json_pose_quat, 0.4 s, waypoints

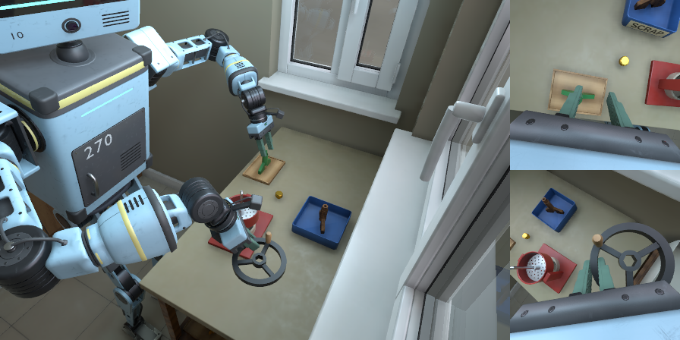R 581 -63 237, 36 38 -85, 73 -69 -1, 13. L 386 420 128, 34 -7 -94, -4 -100 6, 46. Base. Camera 808 -501 877, -35 68 -64, 88 47 2
{"right": {"position": [0.581, -0.063, 0.237], "rotation": [0.110, -0.884, -0.380, -0.249], "gripper": 0.013}, "left": {"position": [0.386, 0.420, 0.128], "rotation": [0.033, 0.984, -0.015, 0.173], "gripper": 0.046}, "base": [0.000, 0.000, 0.000]}

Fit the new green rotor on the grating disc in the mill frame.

{"right": {"rotation": [0.109, -0.884, -0.380, -0.249], "gripper": 0.000}, "left": {"position": [0.349, 0.437, 0.134], "rotation": [-0.041, 0.955, 0.206, 0.208]}}
